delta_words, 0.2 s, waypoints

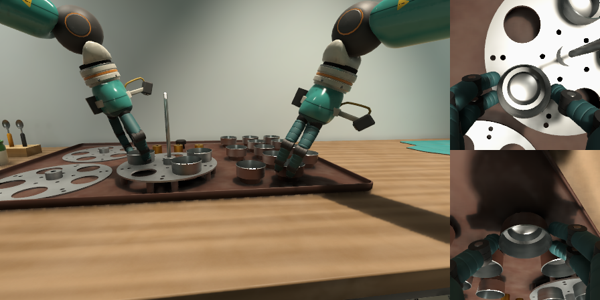R 128 112 380, -31 93 19, -53 0 -85, 51, tips 0 -35 146, 12 33 146, -12 34 146. L -182 101 426, 27 94 20, 61 -1 -79, 52, tips 0 35 145, 12 -34 146, -12 -34 147. Base. Head 27 13. Camera 151, 0 22 97, 100 0 0

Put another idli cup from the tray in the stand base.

R right 0 close 17t500510498i500494499m500493499 L right 0 open 11t500507500i500494500m500494500 B500500500 E500500
